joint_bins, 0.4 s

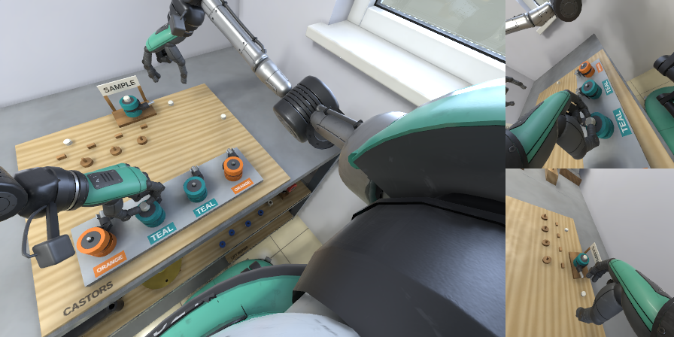R joints 64 21 -26 64 58 -82 -35, 659 -171 156, 1 0 -100, 64 77 1, 60, tips 15 9 125, 24 84 126, 6 84 125, -10 40 66, -21 39 59. L joints 45 44 -53 125 68 -69 -16, 364 25 83, 0 0 -100, -18 98 0, 5, tips 18 -32 106, 18 -60 108, 6 -44 67, -10 -41 59, -21 -41 54. Torso joints 240. Base. Camera 116 -44 498, 41 -37 -84, -57 -82 8

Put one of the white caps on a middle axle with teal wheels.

128 128 128 128 128 128 128 160 128 128 128 128 128 128 128 128 128 128 128 128 128 128 128 125 128 126 126 125 131 126 7 128 128 128 128 128 128 128 129 129 128 128 129 128 129 129 128 128 128 128
